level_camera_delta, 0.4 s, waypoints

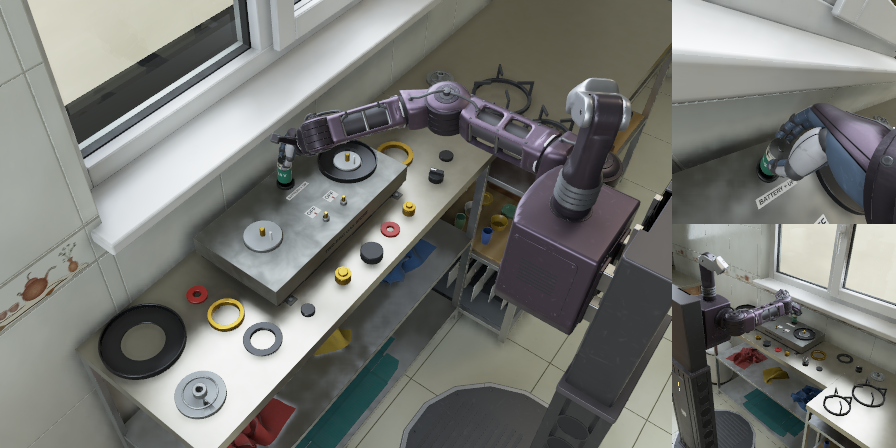R -114 1096 1191, -38 93 -1, -3 -1 100, 26, tips 11 19 104, 20 57 105, 5 58 105, -8 36 47, -18 35 42. Base. Camera 1232, 0 74 67, 100 0 0

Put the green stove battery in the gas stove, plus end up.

R500502499500500497485t501518495i499493498m500490496r500500500l500500500 B500500500
